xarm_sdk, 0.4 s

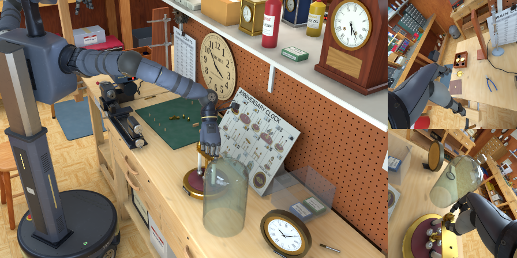R 33 -853 178, 0 0 -100, -84 -55 0, 15, tips 14 25 124, 15 66 125, 6 44 64, -10 42 56, -22 42 51. L 540 175 456, 0 0 -100, -100 0 0, 96, tips 15 12 123, 21 -106 124, 4 -106 125, -13 -107 122, -28 -104 102. Base. Camera -1114 -1381 1111, 74 40 -54, 48 -88 0
right.set_servo_cartesian([33.1, -852.7, 177.7, 179.8, 0.0, -56.9])
right.set_gripper_position(130)
right.move_thumb(14.5, 25.2, 124.4)
right.move_index(15.4, 65.7, 124.7)
right.move_middle(6.4, 44.0, 63.9)
right.move_ring(-10.0, 42.3, 56.4)
right.move_little(-22.2, 41.6, 51.2)
left.set_servo_cartesian([540.5, 175.3, 456.0, 180.0, 0.0, -90.0])
left.set_gripper_position(850)
left.move_thumb(15.1, 12.0, 123.1)
left.move_index(21.1, -105.7, 124.2)
left.move_middle(4.0, -106.2, 125.3)
left.move_ring(-12.5, -106.9, 121.5)
left.move_little(-28.1, -104.4, 102.2)
base.move(0.0, 0.0, 0.0)

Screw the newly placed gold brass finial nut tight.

right.set_servo_cartesian([33.9, -852.5, 177.5, 180.0, -0.1, -13.2])
right.set_gripper_position(127)
right.move_thumb(14.6, 26.0, 124.3)
right.move_index(15.4, 66.6, 124.7)
right.move_middle(6.4, 43.6, 67.9)
right.move_ring(-10.0, 41.0, 61.5)
right.move_little(-21.3, 40.3, 55.1)
left.set_servo_cartesian([540.5, 175.3, 456.1, 180.0, 0.0, -90.0])
